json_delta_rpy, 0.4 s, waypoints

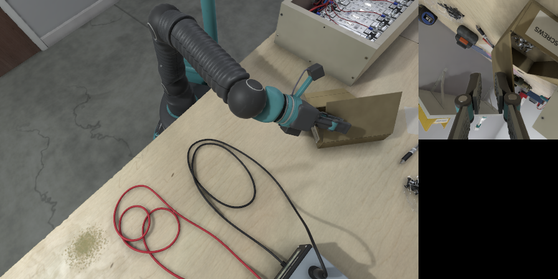R 316 618 101, -24 88 -40, -69 -44 -57, 17. Camera 648 471 592, -38 -23 -90, -34 94 -10

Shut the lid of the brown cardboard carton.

{"arm": {"position": {"x": -57.5, "y": -19.9, "z": -28.7}, "rotation": {"roll": -1.2, "pitch": -4.0, "yaw": 0.7}, "grip": 0.17}}
